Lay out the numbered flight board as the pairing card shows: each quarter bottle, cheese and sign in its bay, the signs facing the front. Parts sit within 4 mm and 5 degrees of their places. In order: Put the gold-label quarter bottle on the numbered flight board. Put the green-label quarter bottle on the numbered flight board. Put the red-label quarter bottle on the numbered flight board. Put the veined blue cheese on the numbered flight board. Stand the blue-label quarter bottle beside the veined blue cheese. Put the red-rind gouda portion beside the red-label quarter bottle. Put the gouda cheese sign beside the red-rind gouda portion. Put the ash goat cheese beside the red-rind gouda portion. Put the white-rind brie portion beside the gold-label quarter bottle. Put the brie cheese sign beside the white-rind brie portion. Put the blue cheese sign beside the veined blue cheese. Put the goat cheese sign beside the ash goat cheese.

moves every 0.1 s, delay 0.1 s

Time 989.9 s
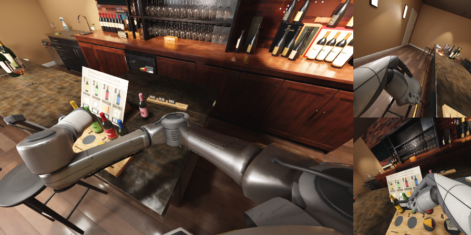C544 R399591338425550542548499588000t517543634i518559635m507548568r489546561e500592328 L332611300482558580598500522036t513485634i516413635m507453580r489456571e363596179 E482544

R499555496e504515494
R499555496500501500500e501508496
R499555496e500515490
R499555497500501500500e502528480
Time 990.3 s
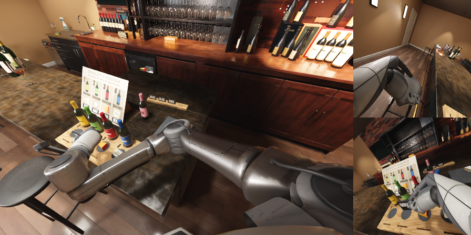C544 R397617336425550543549498587000t517543634i518559635m507548568r489546561e501597325 L332611300482558580598500522036t513485634i516413635m507453580r489456571e363596179 E482544

R499556496e505539472
R500551496e505537470
R501532496500500500500e503524479
R501511498
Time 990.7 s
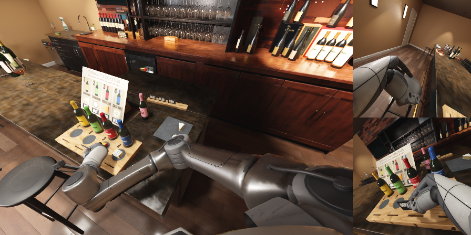C544 R396637335425550544550498587000t517543634i518559635m507548568r489546561e503611315 L332611300482558580598500522036t513485634i516413635m507453580r489456571e363596179 E482544

hold
hold
R502499500
hold
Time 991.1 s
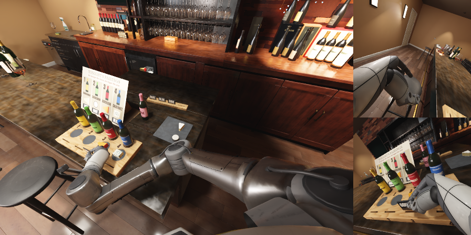C544 R396638335425550544550499587000t517543634i518559635m507548568r489546561e503612315 L332611300482558580598500522036t513485634i516413635m507453580r489456571e363596179 E482544

R503498500 L502498499
R503498501
L502498500
hold
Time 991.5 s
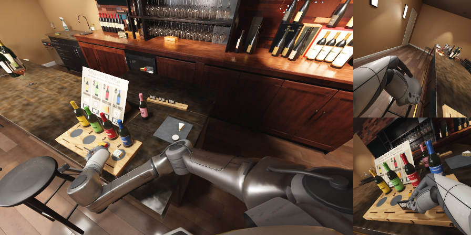C544 R397638336425550544550499587000t517543634i518559635m507548568r489546561e504612315 L332611300482558580598500522036t513485634i516413635m507453580r489456571e363596179 E482544

hold
L502499499
R500500498499500498500
R498502498496501493500e489493498
R497502499495501491500e485488500
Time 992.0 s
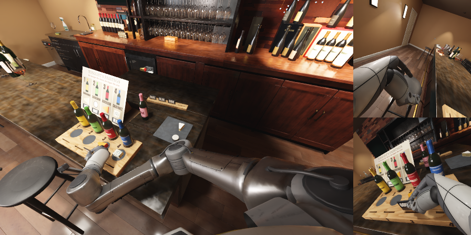C544 R396639335428554543550499586000t517543634i518559635m507548568r489546561e502611315 L333611300482558580598500522036t513485634i516413635m507453580r489456571e362596179 E482544

R499502499497501493500e489488502
R501503499
R502503499
R502503500500500501500
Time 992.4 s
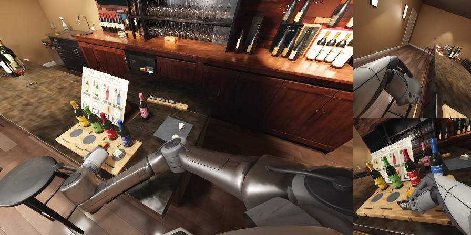C544 R396641335432560542551498586000t517543634i518559635m507548568r489546561e500608315 L333611300482558580598500522036t513485634i516413635m507453580r489456571e363596179 E482544

R501503500501500503500
R501504499502500505500
R503505498503500507500e506516489
R504504498504500507500e508520486
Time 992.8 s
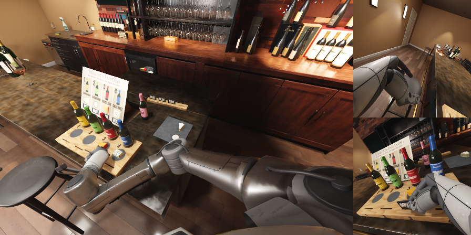C544 R396642335428554543551499586000t517543634i518559635m507548568r489546561e502611313 L333611300482558580598500522036t513485634i516413635m507453580r489456571e363596179 E482544

Re505513490
hold
hold
hold
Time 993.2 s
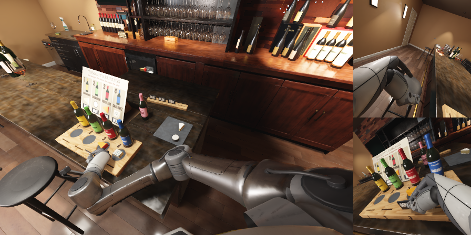C544 R396643335426551545551499586000t517543634i518559635m507548568r489546561e503615311 L333611300482558580598500522036t513485634i516413635m507453580r489456571e363596179 E482544

hold
hold
hold
Rt503511496r500501499
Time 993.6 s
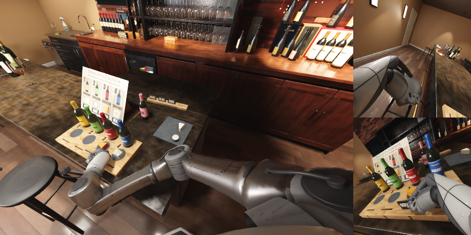C544 R396643335426551545551499586000t517543634i518559635m507548568r489546561e503615311 L333611300482558580598500522036t513485634i516413635m507453580r489456571e363596179 E482544

hold
hold
R501501499
R501503499t503511496
R501504499t503511496
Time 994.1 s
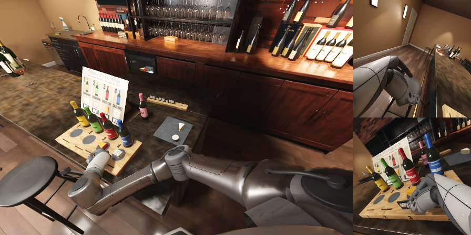C544 R396644335426551545551499586000t517544634i518559635m507548568r489547560e503615311 L333611300482558580598500522036t513485634i516413635m507453580r489456571e363596179 E482544

R502502499t503508497i501492497
R502501499t501503499i500497499
Rt500499500i500501500
hold
